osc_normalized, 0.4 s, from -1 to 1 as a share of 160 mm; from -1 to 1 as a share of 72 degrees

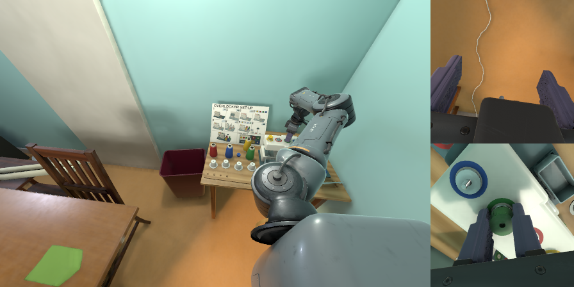R -245 -782 200, 0 0 -100, 57 82 0, 26. L 463 -7 9, 0 0 -100, 0 -100 0, 94. Base. Head -86 44. Camera 165 -82 799, 5 -72 -69, -100 -7 0

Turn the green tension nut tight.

[0.001, 0.002, 0.000, 0.003, 0.002, -0.656, 1.00, 0.000, 0.000, 0.000, 0.000, 0.000, 0.000, -1.00, 0.000, 0.000, 0.000, 0.000, 0.000]
